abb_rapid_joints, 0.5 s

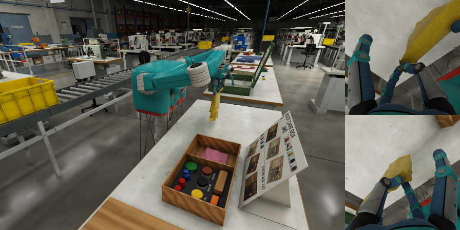R joints 102 33 -63 95 105 -101 -94, 394 -30 282, 0 0 -100, -100 0 0, 0, tips 0 -7 124, 76 0 122, 0 6 125, -75 0 122. L joints 100 55 -67 109 -70 97 -12, 397 150 283, 1 0 -100, 0 -100 0, 0, tips 0 5 123, 75 0 122, 0 -8 123, -76 0 121. Torso joints 433. Base. Camera 555 -1097 616, -35 83 -43, 92 39 -1
T_ROB_R: MoveAbsJ [101.5,32.6,-62.6,95.2,105.1,-101.3,-93.6], vmax, fine, tool0;
T_ROB_R: g_MoveTo 0.1;
T_ROB_R: Set_thumb [0.0,-7.4,124.4];
T_ROB_R: Set_index [75.6,0.0,121.7];
T_ROB_R: Set_middle [0.0,6.0,124.9];
T_ROB_R: Set_ring [-75.3,0.0,122.1];
T_ROB_L: MoveAbsJ [100.4,55.2,-67.5,108.9,-69.6,97.0,-12.5], vmax, fine, tool0;
T_ROB_L: g_MoveTo 0.0;
T_ROB_L: Set_thumb [0.0,4.8,122.6];
T_ROB_L: Set_index [75.0,0.0,121.9];
T_ROB_L: Set_middle [0.0,-8.0,123.0];
T_ROB_L: Set_ring [-75.6,0.0,121.5];
Set_torso [432.6];
Set_base [0.0,0.0,0.0];

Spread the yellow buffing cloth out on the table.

T_ROB_R: MoveAbsJ [101.3,33.6,-61.2,103.7,107.1,-100.5,-85.8], vmax, fine, tool0;
T_ROB_R: g_MoveTo 0.0;
T_ROB_R: Set_thumb [0.0,7.7,115.7];
T_ROB_R: Set_index [75.3,0.0,121.9];
T_ROB_R: Set_middle [0.0,-14.6,111.8];
T_ROB_R: Set_ring [-75.7,0.0,121.8];
T_ROB_L: MoveAbsJ [100.5,57.5,-65.9,117.8,-67.3,95.5,-5.8], vmax, fine, tool0;
T_ROB_L: Set_thumb [0.0,-5.4,116.4];
T_ROB_L: Set_index [75.9,0.0,121.5];
T_ROB_L: Set_middle [0.0,8.5,113.0];
T_ROB_L: Set_ring [-75.2,0.0,121.6];
Set_base [-0.1,0.0,0.0];
